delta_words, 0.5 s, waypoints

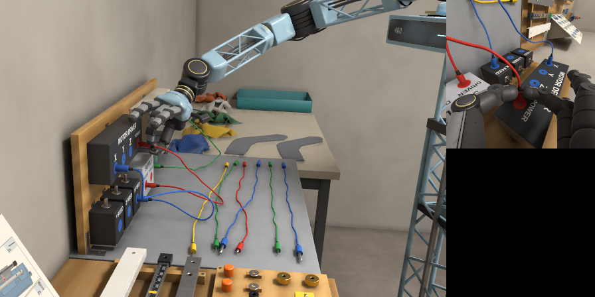R -171 353 1131, -35 52 -78, -6 -84 -54, 6, tips 0 -17 159, 30 94 177, 0 13 162, -30 94 176. Base. Camera 529, 1 30 95, 100 -4 0

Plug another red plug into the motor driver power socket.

R right 4 down 1 near 4 tipnear 5 cw 6 tipleft 5 open 14t500494499i500526484m500509498r500525486 B500500501
